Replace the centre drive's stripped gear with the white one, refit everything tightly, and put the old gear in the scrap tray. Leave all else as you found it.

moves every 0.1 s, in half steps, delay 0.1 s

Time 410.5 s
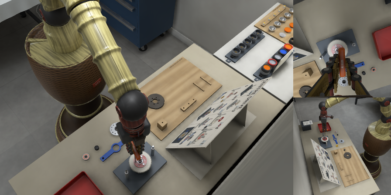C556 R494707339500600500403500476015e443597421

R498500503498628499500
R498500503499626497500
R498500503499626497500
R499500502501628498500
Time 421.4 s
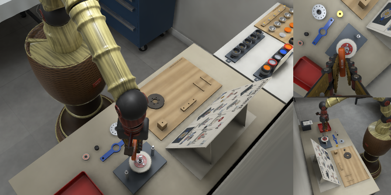C556 R494707339500600500600500496015e443596421

R500502504500500500500
hold
hold
R499500502500550500500
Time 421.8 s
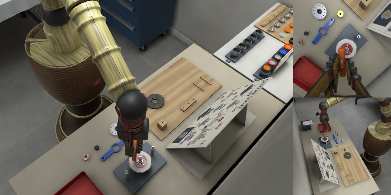C556 R494707339500600499600500496015e443597421

R499500502500598500500
R499500502501624498500
R498498503499626497500
R498498503498628499500
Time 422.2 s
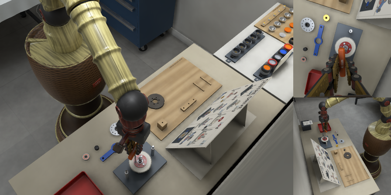C556 R494707338500600500584500446015e443597420

R500498504498628499500
R501498503500626500500
R499498502501626498500
R499498502499626497500
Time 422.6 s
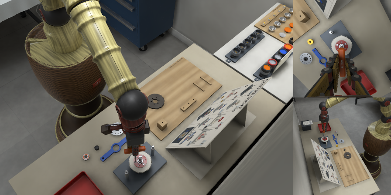C556 R494707339500600499510499401015e443597421

R498498503499626497500
R498498503498624499500
R498498503498624499500
R499498502500626500500
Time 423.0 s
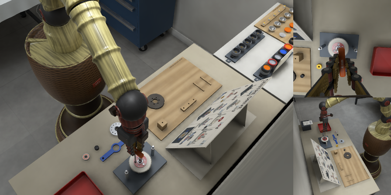C556 R494707339500600500429500429015e443597421

R499498502501626498500
R499498502499626497500
R498498503498626499500
R500498504498626499500
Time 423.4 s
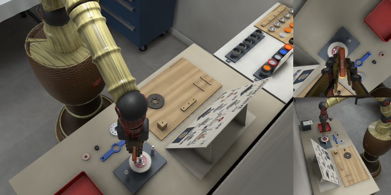C556 R494707339500600500401500510015e443597420

R500498504498626499500
R498500503498628499500
R498500503499628497500
R498500503499628497500
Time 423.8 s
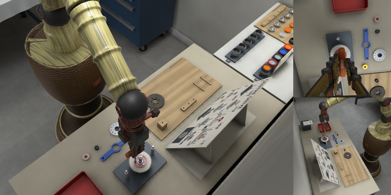C556 R494707339500600499444500583015e443597421

R498500503500624500500
R500500504500598500500
R500500504500568500500
R500500504498552499500
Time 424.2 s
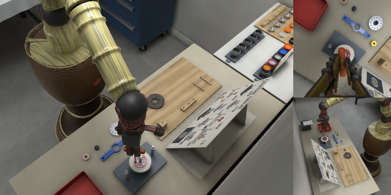C556 R494707338500600500519500598015e443597420

R500496504500500500500
hold
hold
hold
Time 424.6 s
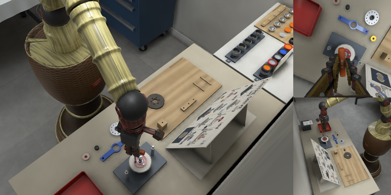C556 R494707338500600500528500596015e443597420

hold
R499494502
R499486502
R501476503
R500474504
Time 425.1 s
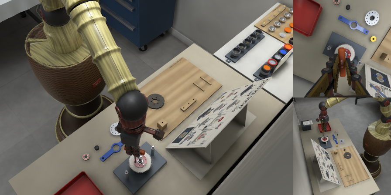C556 R494707338500600500528500596015e443597420

R500480504
R499478502
R501464503
R503442507500492500500
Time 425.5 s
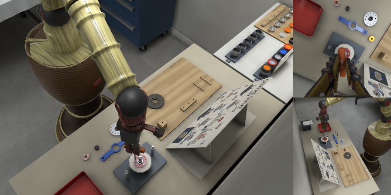C556 R494702338500600500528500596015e442595422

R507428516500480500500
R517448534500450500500
R528484554502422501500
R536510564502406501500
